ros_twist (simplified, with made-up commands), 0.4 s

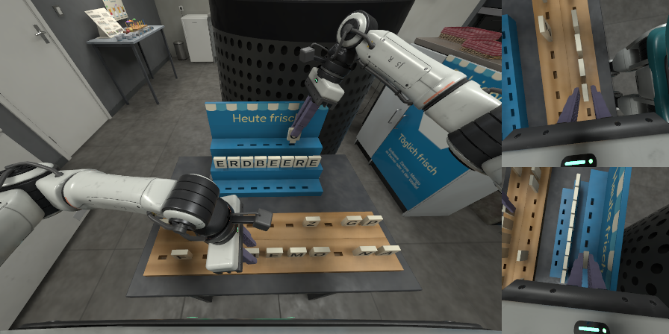R 591 -141 1035, 0 31 -95, 100 2 0, 11. L 271 0 904, 1 -31 -95, -100 -2 0, 28. Base. Head 0 48. Camera 149 0 1353, 67 0 -74, 0 -100 0

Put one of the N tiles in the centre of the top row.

right_twist: {linear: {x: 0.002, y: -0.002, z: -0.023}, angular: {x: 0.00, y: 0.00, z: 0.00}}
right_gripper: {position: 0.000}
left_twist: {linear: {x: 0.000, y: 0.000, z: 0.000}, angular: {x: 0.00, y: 0.00, z: 0.00}}
left_gripper: {position: 0.000}
cmd_vel: {linear: {x: 0.000, y: 0.000}, angular: {z: 0.000}}
head: {pan: 0.00, tilt: 0.00}
